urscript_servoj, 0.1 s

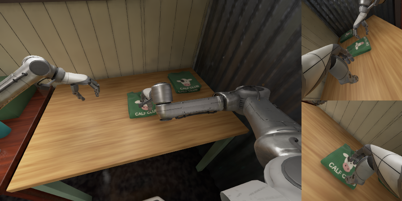R joints 53 51 -71 127 22 -80 83, 597 -115 87, 11 2 -99, 99 13 11, 51, tips 13 17 134, 25 84 135, 6 84 135, -11 85 131. L joints 55 53 -40 101 94 -69 -26, 664 171 162, 2 -8 -100, -25 96 -8, 52, tips 13 -17 135, 25 -85 136, 6 -85 136, -11 -86 131. Torso joints 692. Base. Head -14 45. Camera 135 -20 593, 69 -17 -71, -25 -97 0
servoj([0.9325, 0.8912, -1.2439, 2.2234, 0.3846, -1.3877, 1.4454]) # right
rq_move(129) # right
set_thumb([0.013, 0.017, 0.134]) # right
set_index([0.025, 0.084, 0.135]) # right
set_middle([0.006, 0.084, 0.135]) # right
set_ring([-0.011, 0.085, 0.131]) # right
servoj([0.9534, 0.9258, -0.6926, 1.7559, 1.6459, -1.1977, -0.4609]) # left
rq_move(127) # left
set_thumb([0.013, -0.017, 0.135]) # left
set_index([0.025, -0.085, 0.136]) # left
set_middle([0.006, -0.085, 0.136]) # left
set_ring([-0.011, -0.086, 0.131]) # left
set_torso([0.692])
set_base([0.000, 0.000, 0.0000])
set_head([-0.2481, 0.7786])

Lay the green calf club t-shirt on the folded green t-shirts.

servoj([0.9190, 0.8105, -1.2787, 2.1958, 0.2974, -1.5095, 1.5519]) # right
rq_move(133) # right
set_thumb([0.013, 0.018, 0.134]) # right
servoj([0.9515, 0.9252, -0.6931, 1.7556, 1.6451, -1.1962, -0.4622]) # left
rq_move(126) # left
set_torso([0.693])
set_base([0.000, 0.000, -0.0005])
